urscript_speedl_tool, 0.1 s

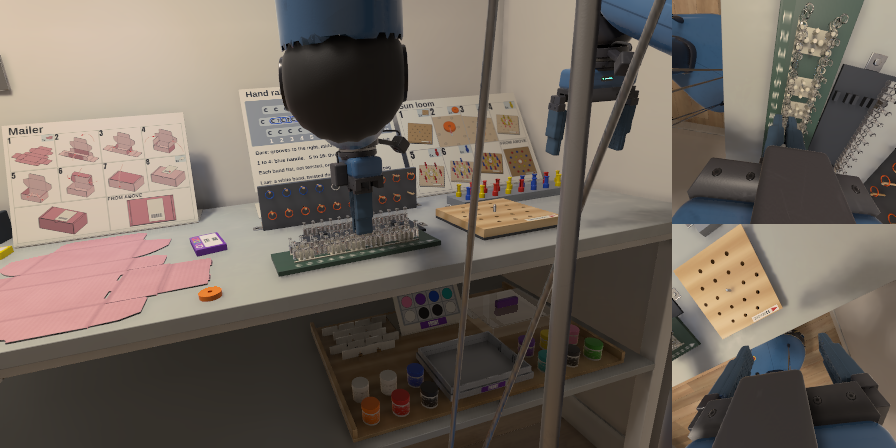R 420 87 655, 1 99 14, 100 0 -2, 94. L 31 195 634, 0 100 0, -29 0 96, 7. Base. Camera 250, -2 28 96, 100 8 0

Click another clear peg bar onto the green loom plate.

speedl(in_tool([0.000, 0.000, 0.000, 0.00, 0.00, 0.00]), a=5) # right
rq_move(0) # right
speedl(in_tool([0.000, 0.000, 0.000, 0.00, 0.00, 0.00]), a=5) # left
rq_move(195) # left
set_base([0.000, 0.000, 0.00])
